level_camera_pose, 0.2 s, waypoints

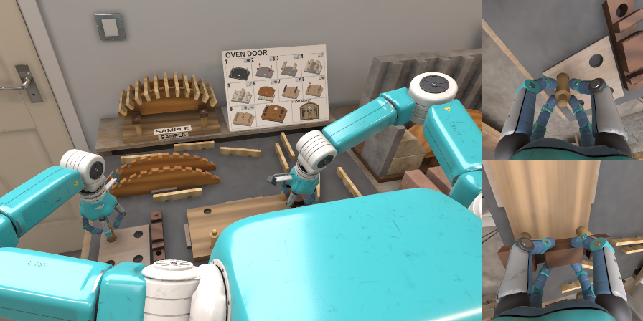R 168 643 614, -6 97 25, 54 -18 82, 38, tips 0 -25 122, 26 0 122, 0 27 122, -27 0 122. L -336 682 526, 0 100 0, 88 0 48, 27, tips 0 21 123, 20 0 123, 0 -19 123, -20 0 123. Base. Camera 1551, 2 64 77, 100 -3 0
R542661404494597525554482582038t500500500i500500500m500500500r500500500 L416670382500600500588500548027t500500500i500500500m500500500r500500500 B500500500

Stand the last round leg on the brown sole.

R542661404494597524554482582033t500499500i501500500m500501500r499500500 L416670382500600500589500546020t500496500i495500500m500504500r505500500
